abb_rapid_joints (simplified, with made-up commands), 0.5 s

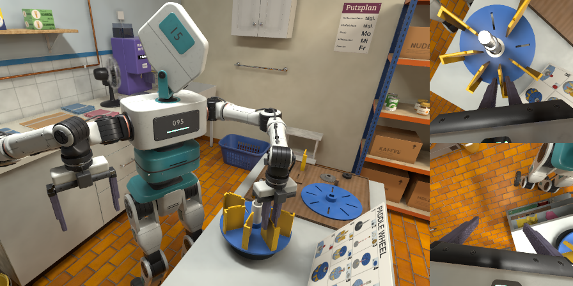R joints 115 84 -90 120 -74 110 -140, 328 -383 260, 0 0 -100, 0 100 0, 128. L joints 95 15 -94 62 96 -90 26, 575 100 158, 0 0 -100, 34 94 0, 23. Torso joints 385. Base. Camera 974 -443 768, -72 54 -44, 59 80 3
T_ROB_R: MoveAbsJ [115.1,83.6,-90.0,120.4,-74.3,109.8,-140.4], v10, fine, tool0;
T_ROB_R: g_MoveTo 128.0;
T_ROB_L: MoveAbsJ [95.3,15.2,-94.3,61.6,96.0,-90.0,26.4], v10, fine, tool0;
T_ROB_L: g_MoveTo 23.3;
Set_torso [384.6];
Set_base [0.0,0.0,0.0];

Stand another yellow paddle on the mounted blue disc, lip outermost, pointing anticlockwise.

T_ROB_R: MoveAbsJ [115.2,83.4,-89.9,120.3,-74.2,109.9,-140.3], v10, fine, tool0;
T_ROB_L: MoveAbsJ [100.8,16.5,-94.1,62.2,99.7,-94.0,25.9], v150, fine, tool0;
Set_torso [383.6];
Set_base [0.1,0.0,0.0];
